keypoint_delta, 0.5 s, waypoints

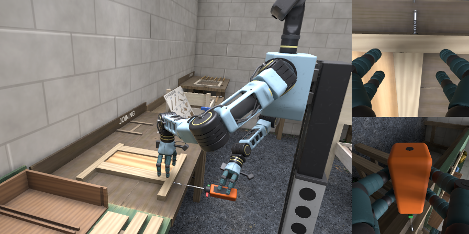R 225 586 818, -45 56 -70, -15 -82 -55, 34, tips 19 -25 130, 19 25 131, -19 25 130, -19 -25 131. L -17 521 886, 1 100 2, -26 3 -96, 79, tips 19 48 131, 19 -48 131, -19 -48 131, -19 48 131. Base. Camera 1376, 1 31 95, 100 -4 0

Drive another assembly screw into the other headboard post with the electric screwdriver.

R501499500497488492501513508t500538481i499446452m499447453r499554456 L408527527500504506502495514t500500500i500500500m500500501r500500500
